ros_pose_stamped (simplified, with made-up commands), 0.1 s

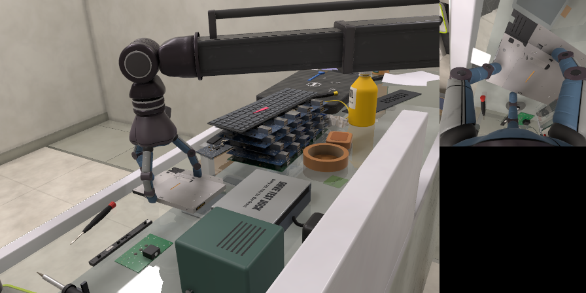R 533 -744 19, -1 -1 -100, 8 100 -1, 94, tips 0 -31 143, 67 39 146, -49 29 147. Camera 1038 -217 400, -74 -54 -40, -56 82 -7
pose: {position: {x: 0.5335, y: -0.7445, z: 0.0185}, orientation: {x: -0.041, y: -0.999, z: 0.004, w: 0.003}}
gripper: {position: 0.0943}
thumb: {thumb_x: 0.0000, thumb_y: -0.0306, thumb_z: 0.1432}
index: {index_x: 0.0672, index_y: 0.0393, index_z: 0.1462}
middle: {middle_x: -0.0489, middle_y: 0.0295, middle_z: 0.1466}

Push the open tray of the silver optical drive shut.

pose: {position: {x: 0.5340, y: -0.7465, z: 0.0159}, orientation: {x: -0.042, y: -0.999, z: -0.014, w: 0.000}}
gripper: {position: 0.0979}
thumb: {thumb_x: 0.0000, thumb_y: -0.0341, thumb_z: 0.1452}
index: {index_x: 0.0682, index_y: 0.0392, index_z: 0.1472}
middle: {middle_x: -0.0505, middle_y: 0.0315, middle_z: 0.1476}
